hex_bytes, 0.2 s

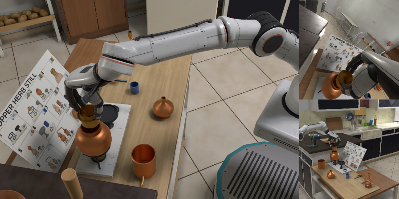R -220 745 680, -2 100 3, -82 -3 57, 53, tips 21 28 177, 34 101 178, 9 102 178, -14 61 79, -31 59 72. Camera 1788, -2 72 69, 100 3 0

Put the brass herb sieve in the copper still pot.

8387E783F800800800B89800800800800800800800800800800800800800800800
